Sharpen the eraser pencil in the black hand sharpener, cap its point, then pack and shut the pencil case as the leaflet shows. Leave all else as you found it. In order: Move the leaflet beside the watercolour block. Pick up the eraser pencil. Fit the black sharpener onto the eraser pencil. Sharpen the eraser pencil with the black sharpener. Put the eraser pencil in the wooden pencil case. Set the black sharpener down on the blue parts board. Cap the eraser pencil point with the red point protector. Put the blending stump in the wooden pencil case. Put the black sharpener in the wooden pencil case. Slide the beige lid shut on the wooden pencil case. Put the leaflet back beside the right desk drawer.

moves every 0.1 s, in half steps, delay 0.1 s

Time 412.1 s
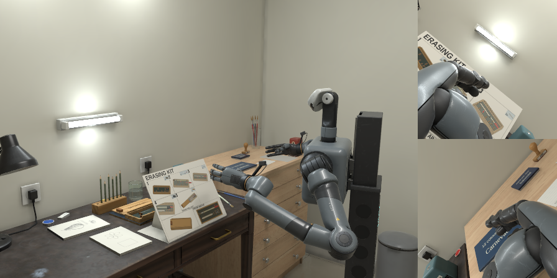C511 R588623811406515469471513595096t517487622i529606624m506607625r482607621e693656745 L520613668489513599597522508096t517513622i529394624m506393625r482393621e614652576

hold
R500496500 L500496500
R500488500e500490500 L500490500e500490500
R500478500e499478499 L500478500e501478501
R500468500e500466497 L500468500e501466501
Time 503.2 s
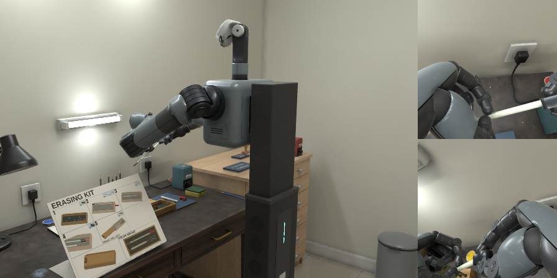C511 R439601766449545427433533567000t515538623i524555624m506545564r486542556e564587752 L427611751556575535579464449000t516463607i524448609m506455564r486457557e430577631

R497498493447548421500
R497498493444548420500
R498498495445546421500t506514495m500500499
R496498495447546421500
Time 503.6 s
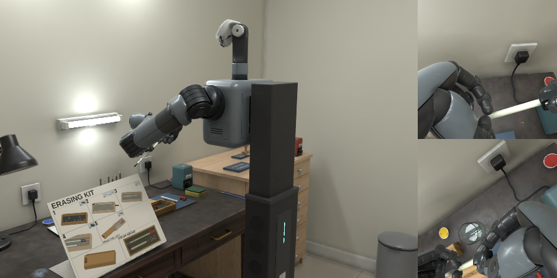C511 R439601766448545427492582557000t515538623i524555624m506545564r486542556e551579758 L427611751556575535579464449000t516463607i524448609m506455564r486457557e430577631

R498500495450542426500
R499500494469524455500
R501500497492504488500t505511497i499489496
R502500499503496503500t502504499i500496499 L504498500
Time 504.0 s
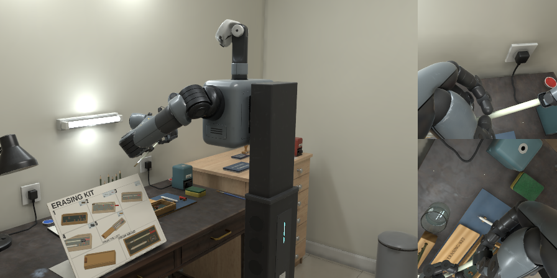C511 R438601766448546428546586522000t516538623i524555624m506545563r486542556e535571758 L426611751556575535579464449000t516462607i524448609m506455564r486457557e430577631

R502500499505494506500t500499500i500501500
R501500497502496505500t500499500i500501500
R500500500502496504500t500499500i500502500
R501500502502498504500t500498500i500503500
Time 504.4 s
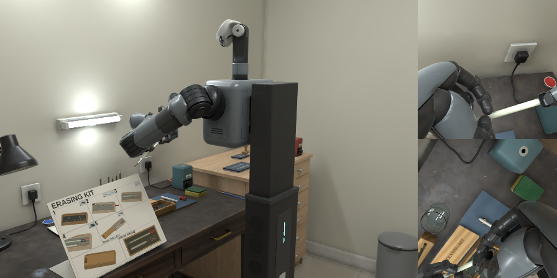C511 R439600766449546428542587526000t515535623i524556625m506545563r486542556e536571759 L427611751556575535579464449000t516462607i524448609m506455564r486457557e430577631

R502498504502498504500t501494500i501506500m500500502r500499502
R504496505504496505500t502487500i501511500m500500506r500499505
R503496503507494510500t503480499i502515500r500499505
R501498502519484529500t501487500m500500506r500499506 Lt508482490i499519485m500500499r500500499
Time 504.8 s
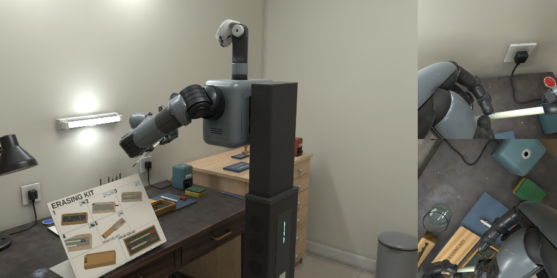C511 R439600767449546427539587528008t516529623i525563625m506545566r487541559e537572759 L427611752556575535578464449000t515462607i524449609m506455564r486457557e430577631

R501498502535470548500t500495500m500500505r500499505e561522504 Lt508487494i499515489m500500498r500499498
R502498499545460566500m500499505 Lt508491496i499511492
R504500500551454576500i500501500r500500502 Lt507494498i499509494m500500501r500500501
R505500502556450580500 Lt506497499i499506496m500500502r500501502
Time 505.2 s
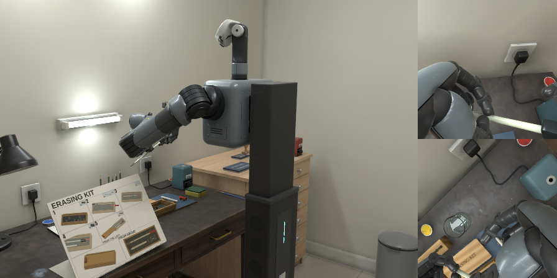C511 R439600767449546427501585553026t517517623i526574625m506544573r487540565e548577759 L427611751556575535578464449000t514461607i524450609m506455562r486456555e430577631

R502502504556450582500m500500501r500500501 Lt505497499i499505497m500501504r500502504
R499504503553454579500 Li500505496m500501504r500502504
R499504503549456575500e541522479
R500504504546460569500 Lm500500503r500500502
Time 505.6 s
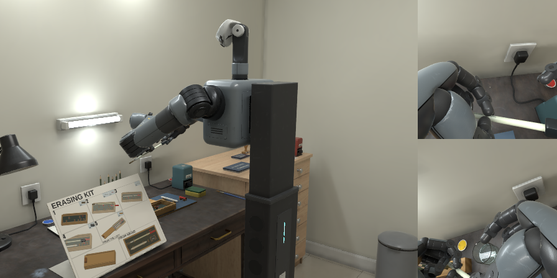C511 R439600767450546427438540567025t517517623i526575625m506544575r487540567e563585753 L427611751556575535578465449000t515463608i524449610m506456566r487459559e430577631

R501504506543464562500 Lr500500502
R500506504542464560500 L500496500500500500500t505494497i500507495m500500502
R498506505543462562500t497500500e442538458 Li499510493
R497504503542460565500e415534457 Lt500495497i499507495
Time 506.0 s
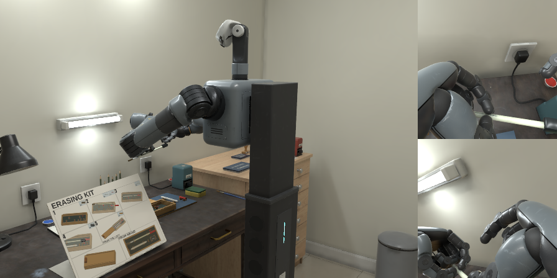C511 R439601768450547427414482548025t518518623i526575625m506544575r487540567e563590749 L427611751556576534579465449000t518461607i524448610m506456569r487459561e430577631

R496502500545456567500 Lt500494497
R493500499550454572500 Li499506496
R493496499549456570500t501504500i500496500 Lt501493497i500507495
R494494496542460560500i500497500
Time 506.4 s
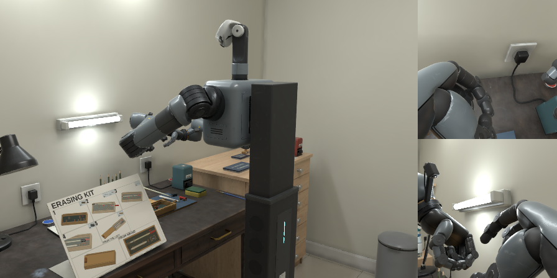C511 R438601768450547427428430505025t516517623i526575625m506544575r487540567e544591745 L427611751556575534579465449000t517461607i524450609m506456570r487459562e430577631

R496492495535468548500t500502500i500499500 Lt501492496i499508494
R498494496519482527500t500502500i500498500 Lm500500499
Rt500508499i499492499m500500498r500500498 Lt501496498i500504497m500500497r500500497
R502498499502498499500t500502500i500498500m500500499r500500499 Lt501499500i500502499
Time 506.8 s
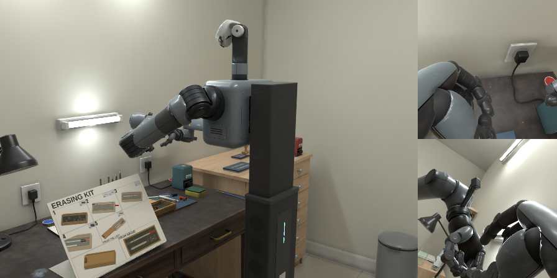C511 R437600768449546427460412473020t517521623i526572625m506544575r487540567e527577750 L427611751556575534579465449000t517461607i524450609m506456569r487459562e430577631

Rt501507499i500493499m500500498r500500499 Lt500500499i500501499r500499498
R503504501501502497500t500498501i500502501m500500501r500500501 Lr500499500
R508516499497512488500t500502500i500498500m500500501 Lm500500501r500500501
R515530495496524480500t499497501i500503501 Lt500499500r500501502
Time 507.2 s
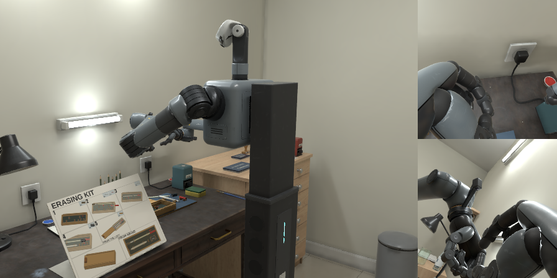C511 R438600768449547427459413473012t517526623i525566624m506544573r487540566e527577750 L427611751556575534579465449000t517462607i524450609m506456567r487458559e430577631

R525542491494536472500t500498500m500500501 Lm500500502
R529548487492542467500 Lr500500501
R530552484491546465500i500501500 Lt501498500i500502499
R528554485491546465500
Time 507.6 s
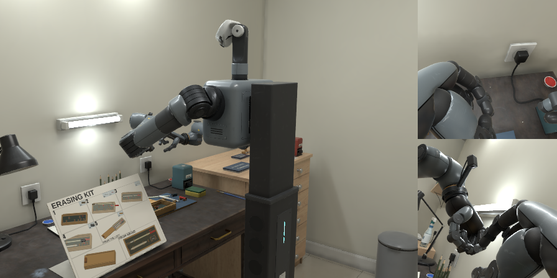C511 R442609767444555438437423489016t517524623i525568625m506544575r487540566e546594741 L427611751556575534578465449000t517462607i524450609m506456569r487459561e430577631

R527554486493546464500
R525552487493546464500
R525552487491546465500
R524554485492546467500
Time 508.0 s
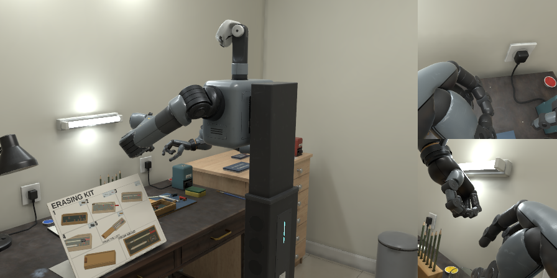C511 R447622764442568455419444519016t517523623i526569625m506544575r487540566e566602731 L427611751556575534578464449000t517461607i524450609m506456569r487459561e430577631

R524554485493544466500
R522554486493544464500e500528417
R522556486492546462500e478530402
R522556486492546462500e478520420
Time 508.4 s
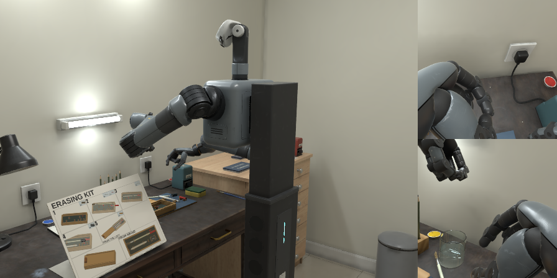C511 R453634761449580469419467549016t517523623i526569625m506544575r487540566e574606718 L427611751556575534578465449000t517461607i524450609m506456569r487459561e430577631

R522558486494546461500e484510450
R523560488493546459500e486506473
R521560488491546460500e483502490
R519556489492544462500e481500506
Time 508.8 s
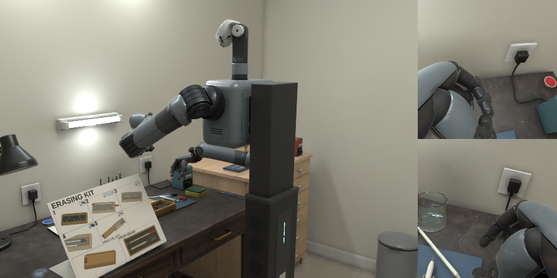C511 R459646759463591479436492576016t517523623i526569625m506544575r487540566e570609706 L427611751556575534579465449000t517461607i524450609m506456569r487459561e430577631

R516546491495536469500e483500516 Lt500499499
R511532495497524477500e486500517
R505516498497512488500e492498512
Li500501499
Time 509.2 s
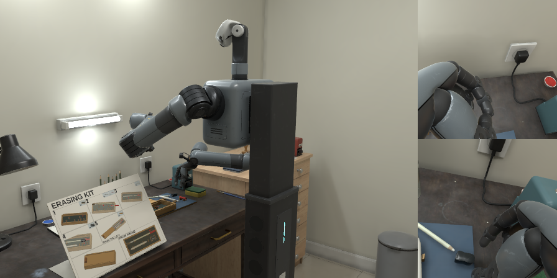C511 R462656757479596483459507591016t517523623i526569625m506544575r487540566e567609708 L427611751556575534579465449000t517461607i524450609m506456569r487459561e430577631

hold
L500500500
R498504501 Li500502499
R483516501e491498519
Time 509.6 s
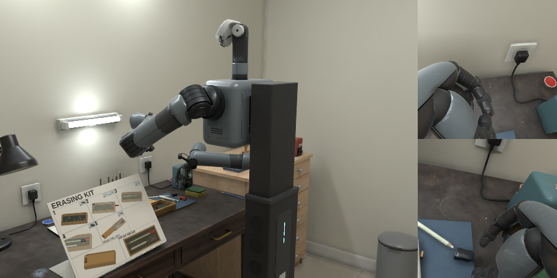C511 R463657757480596483460508591016t517523623i526569625m506544575r487540566e566609709 L427611751556575534579465449000t517461607i524450609m506456569r487459561e430577631

R471528500e483496531
R474536501500498500500e481496522
R482536499e484498507
R491520500
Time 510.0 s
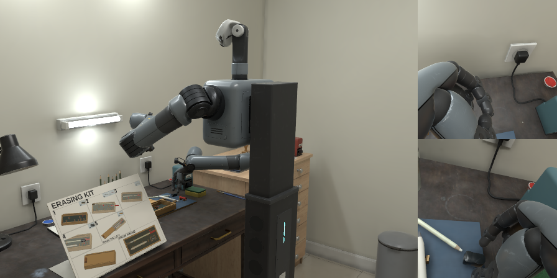C511 R458663757481596482460509591016t517523623i526569625m506544575r487540566e563608713 L427611752556575534579465449000t517462607i524450609m506456569r487459561e430577631

R497506499
hold
hold
hold
R500504500
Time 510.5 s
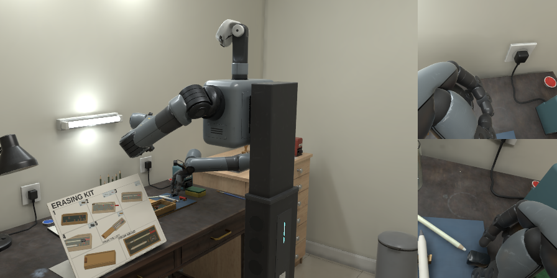C511 R457665757480596482460508591016t517523623i526569625m506544575r487540566e562608713 L427611751556575534579465449000t517462607i524450609m506456569r487459561e430577631

R500508500
R500510500
R500512500
R500512500
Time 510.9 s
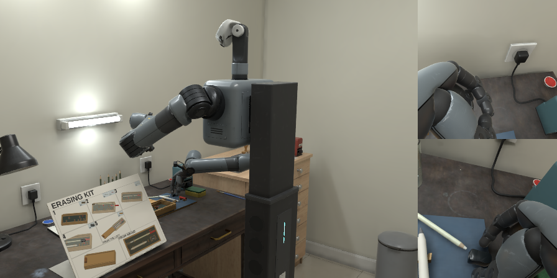C511 R457667757480596482460508591016t517523623i526569625m506544575r487540566e562608713 L427611751556575534579465449000t517462607i524450609m506456569r487459561e430577631

R500510500
R502500499
hold
R500500500i500501500
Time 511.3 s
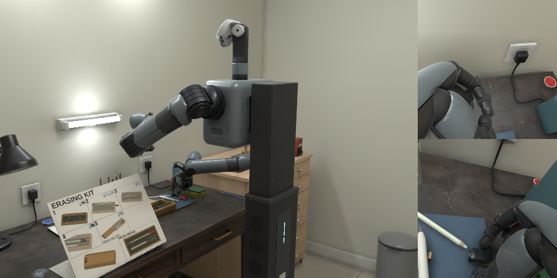C511 R457667757480596483460508591016t517523623i525569625m506544575r487540566e562608713 L427611751556575534579465449000t517462607i524450609m506456569r487459561e430577631

hold
hold
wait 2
R500498500t500502500i500498500
Rt500504500i500495500
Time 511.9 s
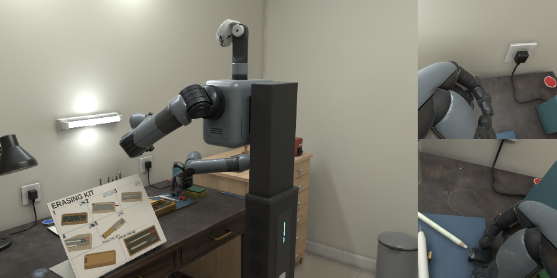C511 R457667757480596482460508591016t517524623i526569625m506544575r487540566e562608713 L427611751556575534579465449000t517462607i524450609m506456569r487459561e430577631

Rt500504500
Rt500504500i500495500
Rt500503500i500495500
Rt500503500i500495500
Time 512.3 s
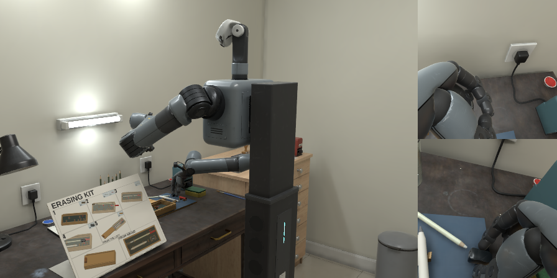C511 R457667757480596482460508591008t517528623i525563625m506544575r487540566e562608713 L427611751556575534579465449000t517462607i524450609m506456569r487459561e430577631

Rt500503500i500495500
Rt500504500i500495500
Rt500501500i500497499
Rt500507498i499492497m500500498r500500499
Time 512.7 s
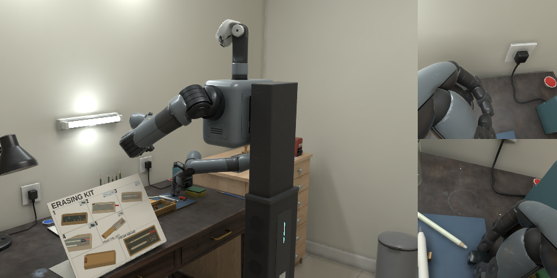C511 R457667757480596482460508591004t517530624i525559626m506544575r487540566e562608713 L427611751556575534579465449000t517462607i524450609m506456569r487459561e430577631

Rt501513496i499487494m500500497r500500497
Rt502515495i499486494m500500497
Rt503516495i499485494m500500497r500500497
Rm500500497r500500497
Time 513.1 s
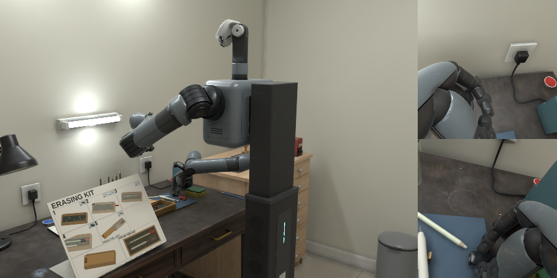C511 R457667757480596482460508591002t515532623i524557624m506544572r487540564e562608713 L427611751556575534579465449000t517462607i524450609m506456569r487459561e430577631

Rt504515496m500500497r500500497
Rm500500497r500500497
hold
R500498500m500500497r500501497
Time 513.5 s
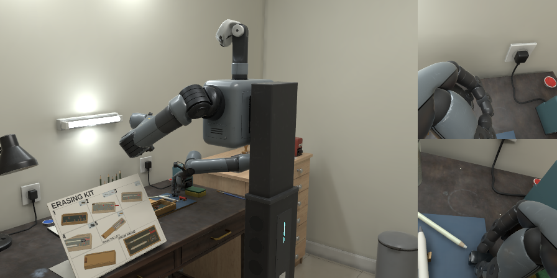C511 R457667757480596482460508591002t516532623i524557625m506544568r487540560e562608713 L427611751556575534579465449000t517462607i524450609m506456569r487459561e430577631

R500490500 Lt500501500i500498499m500500501r500500502
R500478500m500500497 Lt500505501i501492500m500500504r500501504
R501460502502500499500m500501498r500501499 Lt500508502i501488501m500500506r500501505
R501440506505498502500 Lt500507501i501490501
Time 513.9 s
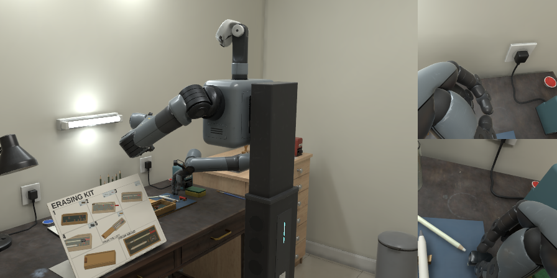C511 R457664757480596483460508591002t516532623i524557625m506544565r487541557e562608713 L427611751556575534579465449000t517464607i525445608m506456571r487460564e430577631

R501420517518492505500 Lr500500502
R503408531532488508500
R503400540542486510500e534490527
R502398545545484513500e536488532 L503506501499502503500
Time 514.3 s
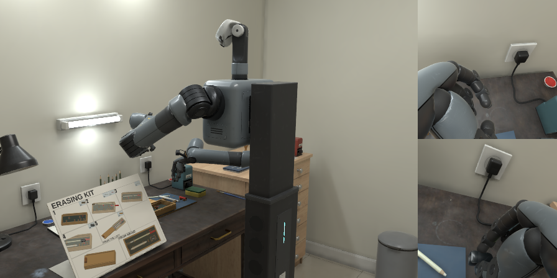C511 R457646763476597498454491588002t516532623i524557625m506545564r487542557e566608715 L427611751556575534578465449007t517470608i525437609m506456575r487460567e430577631

R502398545545482513500e536486532 L512534501496512515500
R502400545545482513500e534486531 L523564503494524527500
R503400547545484513500e532484532 L530578504492528532500
R503400547545484513500 L530582504491530535500
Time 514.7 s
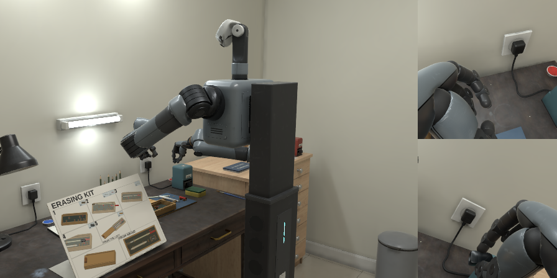C511 R458623773466590527446458573002t516532623i524557625m506545564r487542557e573605722 L430621752549583525576473441007t517470608i525437609m506456575r487460567e431578633

R502400545545482513500 L530580504493530534500
R502406545543482514500 L529582502493528534500
R501432532531488510500 L529582502493528534500
R502460519518492507500t505515495m500500499r500501500 L532582503493530534500
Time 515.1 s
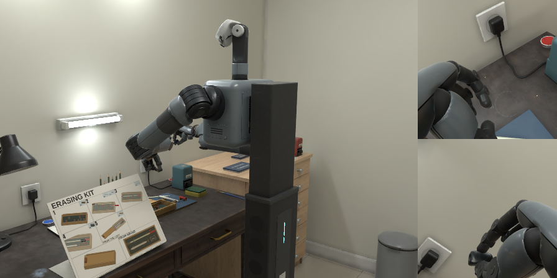C511 R458602784454574548443433548002t516532623i524557625m506545564r487542557e579601728 L436639752530595511566488426007t517470608i525437609m506456575r487460567e435581637

R500480511510496502500 L532582503493530534500e525512526
L529580502493528534500
R500500500501500502500 L522564501494522527500
L518546501496516520500
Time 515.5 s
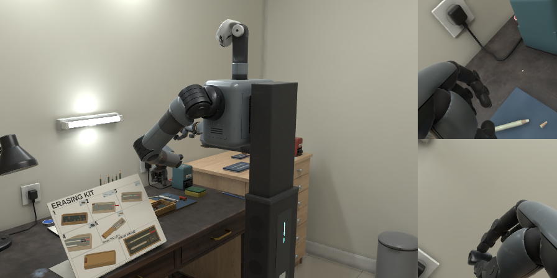C511 R458598786451571551443430543002t517532623i524558625m506545563r486543557e580600730 L442657752506600501550498414007t517470608i525437609m506456575r487460567e440584643

L509522500498508510500
L504506498
L499500498
hold
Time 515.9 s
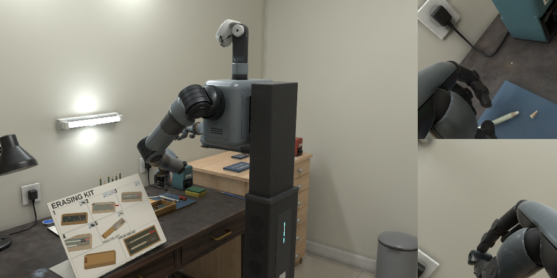C511 R458598785451570551444429543002t517532623i524558625m506545563r486543557e580600729 L443661752500600500546500411007t517470608i525437609m506456575r487460567e444586645

R500500500 L501502502
L505514506
L511526510500502500500
L511534510
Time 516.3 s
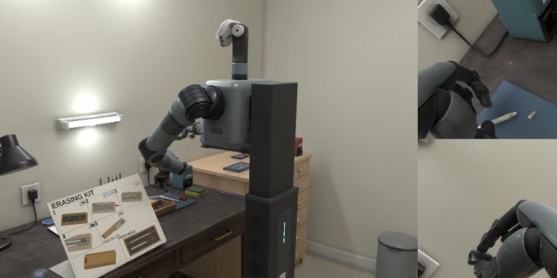C511 R458598785451570551444429543002t517532623i524558625m506545563r486543557e580600729 L444664753500600500546500411007t517470608i525437609m506456575r487460567e445586646

L505534506
L503520503
L502506499
hold
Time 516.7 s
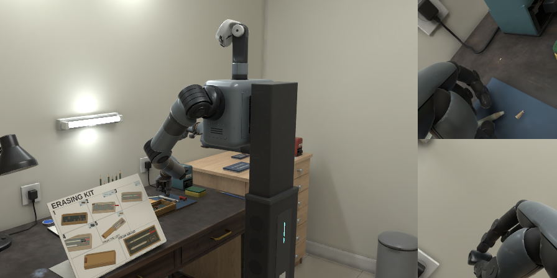C511 R458598786451570551444429543002t517532623i524558625m506545563r486543557e580600729 L445669755500600499545499411007t517470608i525437609m506456575r487460567e449588649

hold
hold
L500504500
L500508500
L500510500
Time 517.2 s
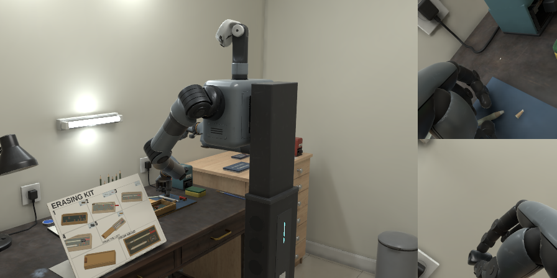C511 R458598785451570551444429543002t517532623i524558625m506545563r486543557e580600729 L445670755500600500545500411007t517470608i525437609m506456575r487460567e450588649

L500510500
L500510500
L500500500
hold
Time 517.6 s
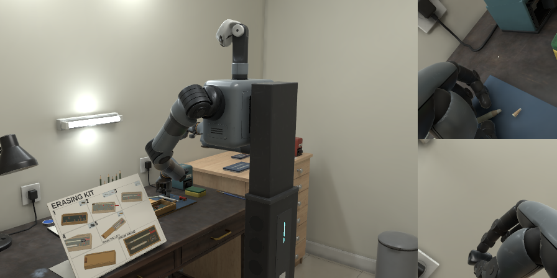C511 R458598785451570551444429543002t517532623i524558625m506545563r486543557e580600729 L445671755500600500545500411007t517470607i525437609m506456575r487460567e451588650

hold
hold
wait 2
Lt500497500i500502500
Lt500494500i499505500
